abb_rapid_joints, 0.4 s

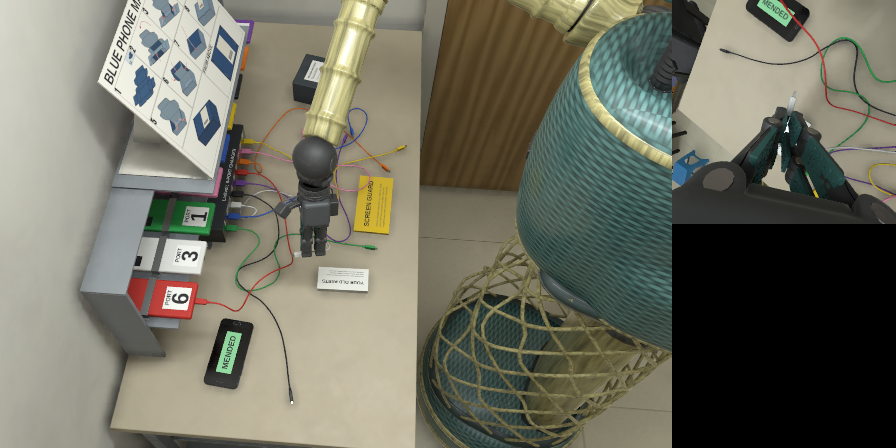R joints 105 2 61 105 -75 -42 56, 541 281 170, -11 30 -95, 59 -75 -30, 6. Torso joints 817. Base. Camera 182 882 1396, 24 -47 -85, -89 -45 0
MoveAbsJ [104.6,1.8,61.2,104.6,-75.3,-41.5,55.7], vmax, fine, tool0;
g_MoveTo 5.8;
Set_torso [817.0];
Set_base [0.0,0.0,0.0];

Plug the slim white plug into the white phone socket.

MoveAbsJ [88.8,12.5,71.2,100.4,-62.7,-34.1,37.7], vmax, fine, tool0;
g_MoveTo 0.3;
Set_torso [815.6];
